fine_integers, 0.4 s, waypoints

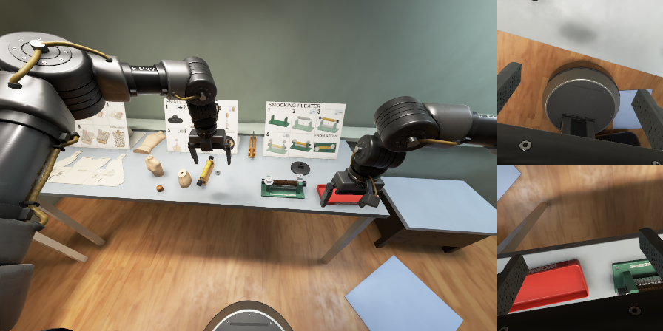R 433 -290 951, 0 0 -100, 0 100 0, 110. L 584 141 989, 0 0 -100, 0 -100 0, 110. Base. Camera 133 1 1399, 72 1 -69, 2 -100 0
43298,-29012,95076,-4,-31413,6,11000,58432,14137,98919,31415,-4,0,11000,0,0,0

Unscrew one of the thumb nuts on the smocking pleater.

43298,-29012,95076,-4,-31413,6,11000,58432,14137,98919,31415,-4,0,11000,573,5,191
